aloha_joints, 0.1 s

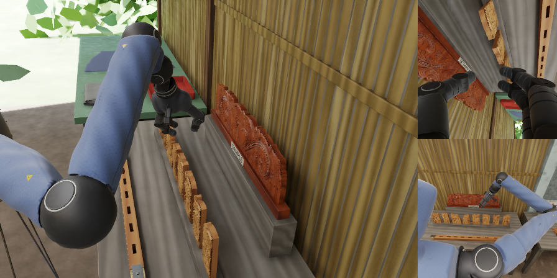R joints 91 61 -61 125 -84 6 5, 692 -248 360, 37 37 -85, -85 51 -14, 43, tips 0 -34 176, 15 32 178, -15 32 178. Torso joints 658. Base. Camera 383 -1250 898, 32 81 -48, 94 -35 4
[1.585, 1.073, -1.068, 2.185, -1.466, 0.113, 0.092, 0.28, 0.000, -0.034, 0.176, 0.015, 0.032, 0.178, -0.015, 0.032, 0.178, 0.658, 0.000, 0.000, 0.000]

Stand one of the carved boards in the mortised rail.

[1.706, 0.977, -1.243, 2.154, -1.475, 0.115, 0.083, 0.29, 0.000, -0.034, 0.177, 0.015, 0.032, 0.178, -0.015, 0.032, 0.178, 0.657, 0.000, 0.000, 0.000]
